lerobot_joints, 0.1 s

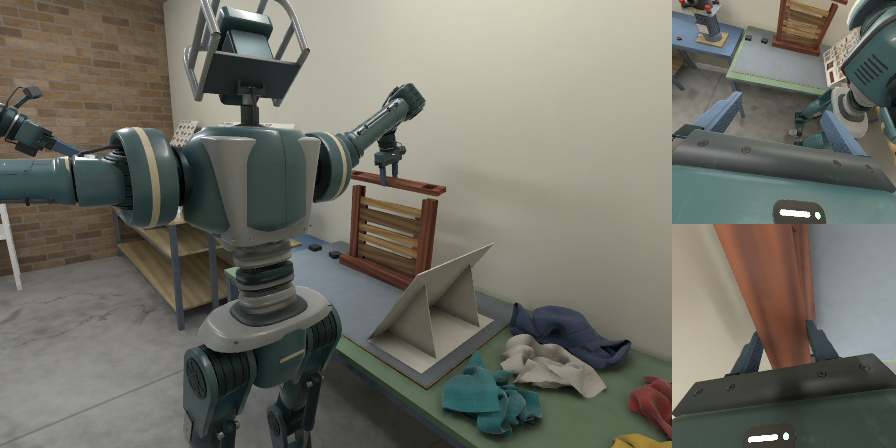R joints 23 130 -52 85 -60 67 -34, 219 -709 422, 2 -22 -98, -1 98 -22, 58. L joints 96 83 -74 106 150 -83 -61, 363 258 531, -3 -86 -51, -100 4 0, 110. Torso joints 480. Base. Camera -670 386 620, 71 -65 -26, -67 -74 3
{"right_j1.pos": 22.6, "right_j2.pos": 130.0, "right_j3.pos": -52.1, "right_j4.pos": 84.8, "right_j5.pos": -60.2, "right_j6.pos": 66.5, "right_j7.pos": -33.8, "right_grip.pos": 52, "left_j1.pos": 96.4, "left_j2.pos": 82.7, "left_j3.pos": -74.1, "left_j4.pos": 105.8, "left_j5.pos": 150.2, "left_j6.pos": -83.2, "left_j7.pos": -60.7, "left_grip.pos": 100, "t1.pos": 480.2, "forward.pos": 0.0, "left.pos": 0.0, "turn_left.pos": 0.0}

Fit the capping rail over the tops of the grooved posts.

{"right_j1.pos": 21.8, "right_j2.pos": 128.5, "right_j3.pos": -53.6, "right_j4.pos": 85.2, "right_j5.pos": -63.1, "right_j6.pos": 61.6, "right_j7.pos": -31.9, "right_grip.pos": 43, "left_j1.pos": 96.4, "left_j2.pos": 82.8, "left_j3.pos": -74.2, "left_j4.pos": 105.8, "left_j5.pos": 150.3, "left_j6.pos": -83.3, "left_j7.pos": -60.8, "left_grip.pos": 100, "t1.pos": 480.3, "forward.pos": 0.0, "left.pos": 0.0, "turn_left.pos": 0.0}
